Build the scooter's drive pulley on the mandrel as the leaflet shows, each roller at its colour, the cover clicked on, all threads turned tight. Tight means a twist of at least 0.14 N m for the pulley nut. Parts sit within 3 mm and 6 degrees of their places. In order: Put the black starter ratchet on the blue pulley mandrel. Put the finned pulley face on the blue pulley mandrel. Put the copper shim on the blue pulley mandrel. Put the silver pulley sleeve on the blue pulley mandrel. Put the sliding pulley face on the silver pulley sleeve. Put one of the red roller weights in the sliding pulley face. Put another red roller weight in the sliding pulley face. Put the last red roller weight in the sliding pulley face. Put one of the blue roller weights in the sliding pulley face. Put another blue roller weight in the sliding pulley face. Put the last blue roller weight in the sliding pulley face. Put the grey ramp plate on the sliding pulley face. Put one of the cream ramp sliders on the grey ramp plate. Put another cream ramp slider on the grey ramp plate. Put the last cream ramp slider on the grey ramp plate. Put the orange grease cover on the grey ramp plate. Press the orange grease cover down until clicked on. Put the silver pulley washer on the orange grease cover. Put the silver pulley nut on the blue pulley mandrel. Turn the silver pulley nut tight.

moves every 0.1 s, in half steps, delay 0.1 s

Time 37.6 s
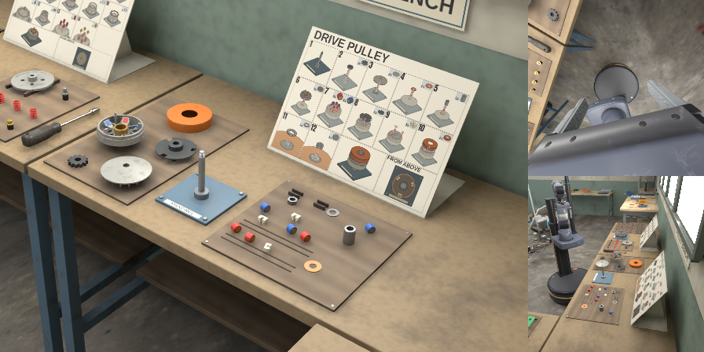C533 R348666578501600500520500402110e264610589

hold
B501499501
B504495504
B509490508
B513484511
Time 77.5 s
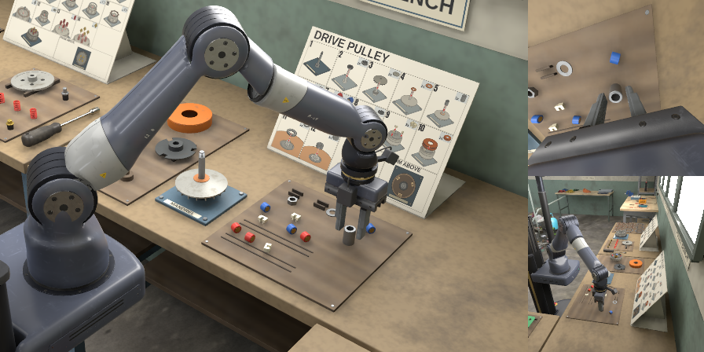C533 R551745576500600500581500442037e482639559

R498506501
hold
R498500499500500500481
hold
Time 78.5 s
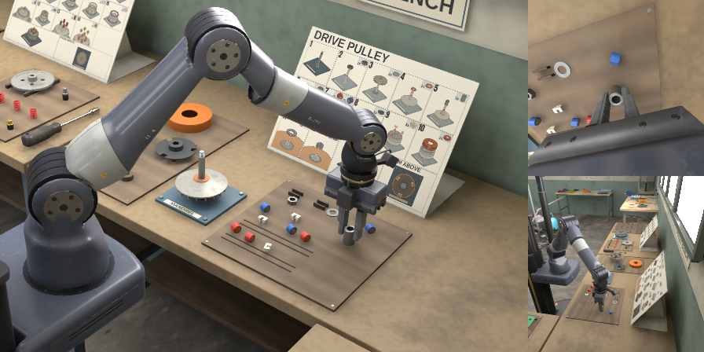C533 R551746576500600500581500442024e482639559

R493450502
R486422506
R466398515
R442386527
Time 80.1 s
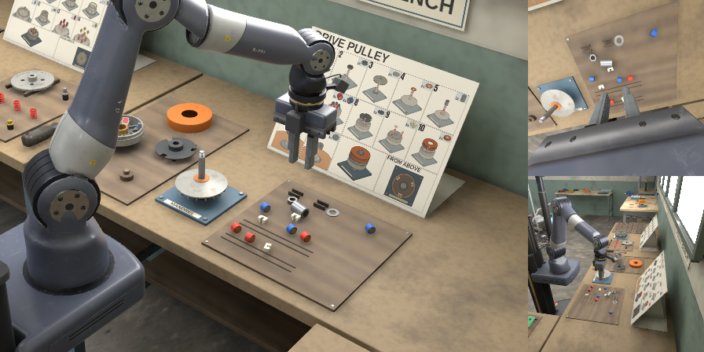C533 R524713588500600498583499444030e454619559

R499532516473452513500
R500542521464438515500
R499554525455426510500
R500562527451420502500
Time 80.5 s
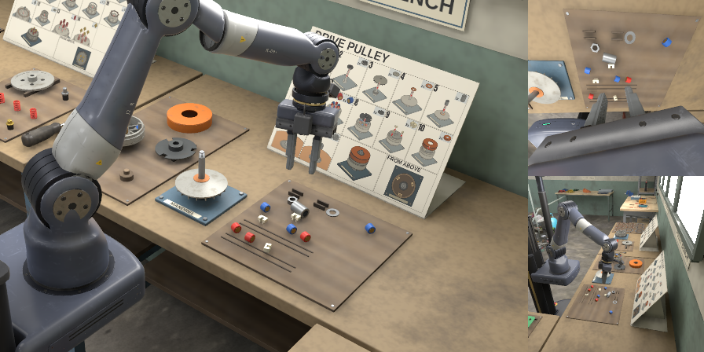C533 R525721592496596474598500482035e463628572

R500562527451420496500
R501560525455424491500
R500554521463434485500
R499546518471444485500
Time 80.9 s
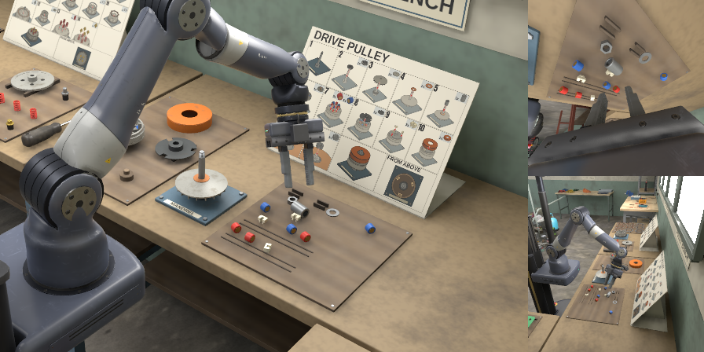C533 R526733597519583448594500534035e463634583

R498536514481460488500
R500524508490478491500
R499514502495490494500
R498506499
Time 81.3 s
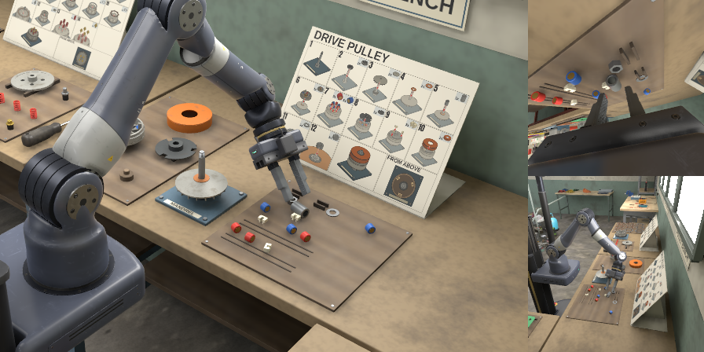C533 R526742600544571445578500562035e461638591

hold
R498500499500500500500
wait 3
R496514499
R496526499
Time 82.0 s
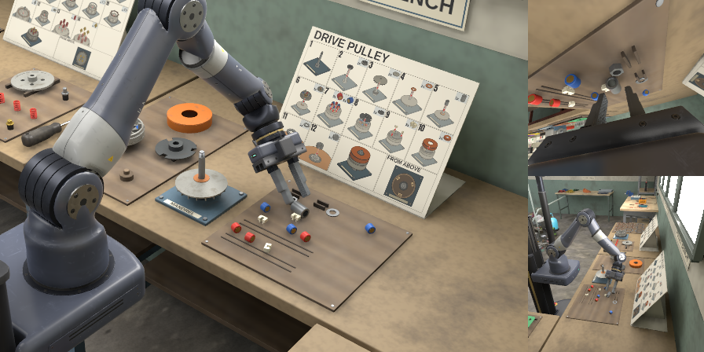C533 R526742600544571445578500563035e462638592

R496528499
R496520499
R498512499
hold
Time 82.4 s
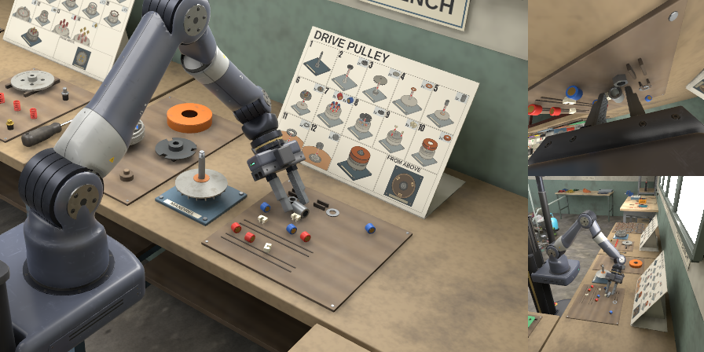C533 R525748600544571445578500563035e463641593

hold
R498498499500500500484
hold
hold
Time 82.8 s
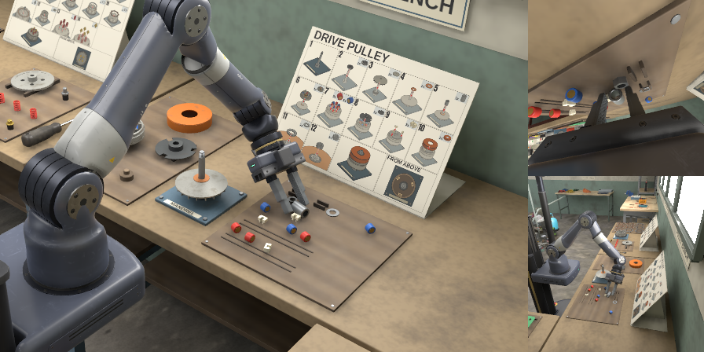C533 R526748600544571445578500563027e463641593

hold
hold
R498500501500500500493
R498500501500500500504
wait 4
R498494499
R498484499502500501500
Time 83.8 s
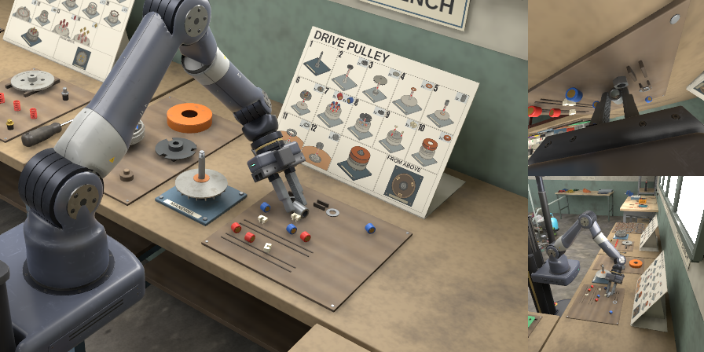C533 R526747600544571445578500563023e463640593

R498466499510500507500
R499454502520500516500
R501460502537500530500
R503474503552500542500
